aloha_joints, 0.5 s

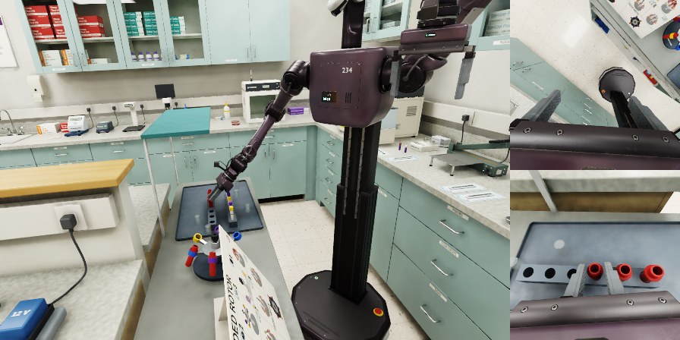R joints -33 46 -5 94 9 -29 63, 401 -494 83, 62 -34 -71, -48 -88 0, 30. L joints -8 144 20 100 -84 54 117, 421 353 608, 0 0 -100, 0 -100 0, 110. Torso joints 941. Base. Camera 1098 518 684, -66 -66 -36, -70 72 -5
[-0.131, 2.519, 0.346, 1.741, -1.461, 0.938, 2.040, 1.00, -0.574, 0.799, -0.082, 1.644, 0.152, -0.509, 1.094, 0.27, 0.941, 0.000, 0.000, 0.000]

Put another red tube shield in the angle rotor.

[-0.132, 2.519, 0.346, 1.741, -1.461, 0.938, 2.040, 1.00, -0.571, 0.798, -0.084, 1.645, 0.152, -0.512, 1.093, 0.09, 0.941, 0.000, 0.000, 0.000]
